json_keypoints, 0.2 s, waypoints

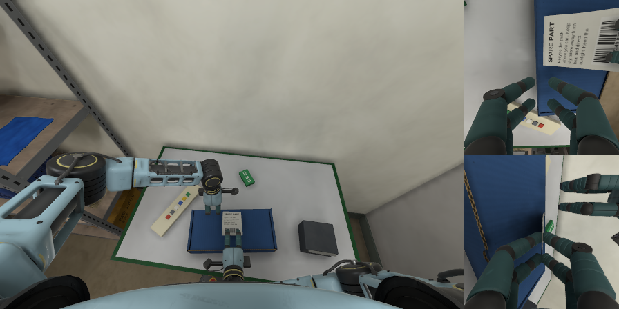R 276 -2 127, 88 1 -48, 48 1 88, 0, tips 19 -4 130, 19 7 130, -19 6 130, -19 -6 130. L 380 71 134, -9 2 -100, -100 0 9, 18, tips 19 17 131, 19 -17 131, -19 -17 131, -19 17 131. Base. Head 0 53. Camera 128 0 816, 60 0 -80, 0 -100 0
{"right": {"points": [171.2, -3.3, 185.0, 271.6, -1.9, 118.5, 281.2, -1.8, 136.1], "thumb": [18.6, -4.3, 130.4], "index": [18.6, 7.3, 130.0], "middle": [-18.6, 5.9, 130.2], "ring": [-18.6, -5.6, 130.1]}, "left": {"points": [390.6, 68.8, 253.4, 360.9, 71.3, 135.7, 398.4, 71.4, 132.2], "thumb": [18.6, 16.9, 131.1], "index": [18.6, -17.1, 131.3], "middle": [-18.6, -17.0, 131.1], "ring": [-18.6, 16.9, 131.0]}, "base": [0.0, 0.0, 0.000], "head": [0.001, 0.929]}

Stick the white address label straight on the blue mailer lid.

{"right": {"points": [170.3, -2.8, 184.4, 268.9, -1.1, 115.3, 279.0, -1.0, 132.6], "thumb": [18.5, 3.5, 126.9], "index": [18.6, -6.1, 123.6], "middle": [-18.6, -8.0, 123.3], "ring": [-18.6, 8.7, 122.7]}, "left": {"points": [375.4, 12.5, 241.6, 351.0, 13.3, 122.6, 388.8, 13.6, 120.9], "thumb": [18.6, 17.2, 131.6], "index": [18.6, -17.4, 131.4], "middle": [-18.6, -17.3, 131.2], "ring": [-18.6, 17.0, 131.6]}, "head": [0.003, 0.927]}
